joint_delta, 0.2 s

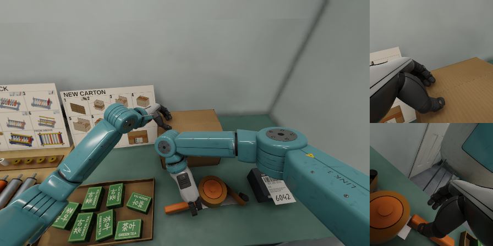R joints 74 0 -98 73 99 -103 -113, 332 -32 95, 5 -20 -98, -97 -25 0, 46, tips 15 16 124, 21 77 125, 4 77 126. L joints 42 22 -36 100 29 -63 57, 580 67 212, 13 -56 -82, -99 -9 -10, 40, tips 17 -21 124, 21 -75 125, 4 -77 125. Torso joints 334. Base. Head 0 44. Camera 140 1 634, 72 0 -69, 0 -100 0

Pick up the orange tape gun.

R500500501500500499501501t500500500i500500500m500500500 L498499499495501501498503t498503501i500500500m499499501 B500500500 E500500
